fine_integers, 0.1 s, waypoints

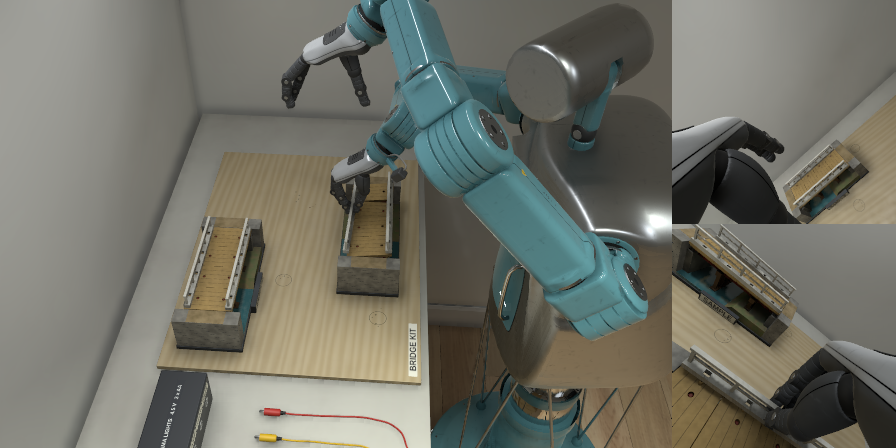R 432 -160 973, -5 3 -100, 99 -14 -5, 0, tips 15 40 125, 21 53 126, 4 54 125. L 468 -62 1292, 0 0 -100, -100 0 0, 96, tips 15 12 123, 21 -106 124, 4 -106 125. Base. Camera 382 883 1909, 6 -73 -69, -100 -8 0
43167,-16017,97262,-23287,-20254,290,0,1535,3995,12463,2087,5259,12618,376,5443,12493,46843,-6247,129156,22216,-22202,-3,9600,1518,1197,12310,2119,-10566,12424,408,-10620,12530,0,0,0

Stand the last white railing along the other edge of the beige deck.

43070,-16038,96937,-23266,-20228,333,0,1750,4852,12190,2052,4515,12345,391,5233,12409,46842,-6253,129150,22216,-22202,-4,9600,1518,1197,12310,2120,-10566,12424,408,-10620,12530,0,66,3
